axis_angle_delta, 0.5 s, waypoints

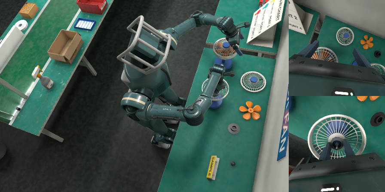R 404 85 171, 0 0 -100, 69 -72 0, 38. L 489 349 275, 50 6 -86, 11 -99 0, 110. Base. Camera 466 -595 1463, -32 36 -88, 92 34 -20

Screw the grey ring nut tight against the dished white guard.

right position: 0.0 -0.1 -0.2; rotation: 0.00 0.00 -1.00 59.1; gripper: 2.9
left position: 0.0 0.0 0.0
